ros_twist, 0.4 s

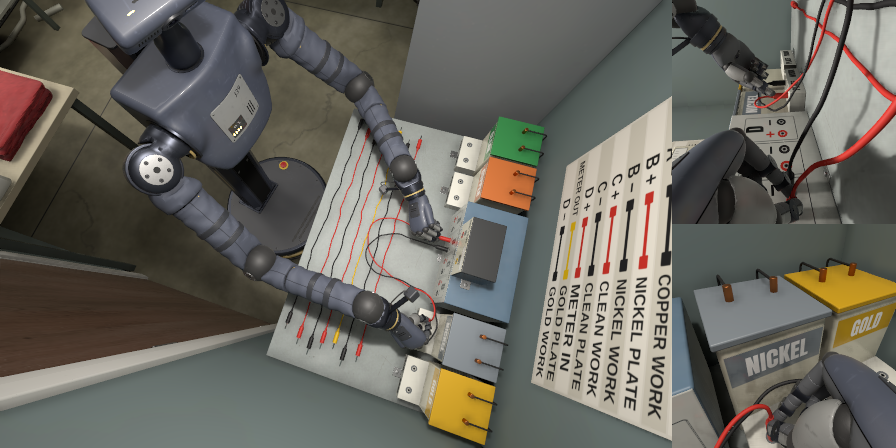R 764 -212 74, 35 47 -81, 82 -57 2, 0, tips 17 41 124, 16 52 126, 6 43 68, -10 41 61, -21 40 55. L 693 23 61, 82 3 -57, -18 96 -21, 0, tips 17 -37 124, 17 -53 126, 6 -43 67, -10 -40 60, -21 -40 54. Base. Camera 574 -275 975, -17 20 -97, 88 48 -5

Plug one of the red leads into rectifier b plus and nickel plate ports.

right_twist: {linear: {x: -0.020, y: -0.007, z: 0.020}, angular: {x: 0.00, y: -0.02, z: 0.00}}
right_gripper: {position: 0.000}
right_thumb: {thumb_x: -0.001, thumb_y: -0.008, thumb_z: 0.004}
right_index: {index_x: -0.001, index_y: 0.009, index_z: 0.004}
right_middle: {middle_x: 0.000, middle_y: 0.000, middle_z: -0.007}
right_ring: {ring_x: 0.000, ring_y: 0.002, ring_z: -0.004}
right_little: {little_x: 0.000, little_y: 0.001, little_z: -0.003}
left_twist: {linear: {x: -0.020, y: 0.002, z: 0.016}, angular: {x: 0.00, y: -0.02, z: 0.00}}
left_gripper: {position: 0.000}
left_thumb: {thumb_x: 0.000, thumb_y: 0.000, thumb_z: 0.000}
left_index: {index_x: 0.000, index_y: 0.000, index_z: 0.000}
left_middle: {middle_x: -0.002, middle_y: 0.000, middle_z: -0.005}
left_ring: {ring_x: 0.001, ring_y: -0.002, ring_z: -0.004}
left_little: {little_x: -0.001, little_y: -0.002, little_z: -0.002}
cmd_vel: {linear: {x: 0.000, y: 0.000}, angular: {z: 0.000}}
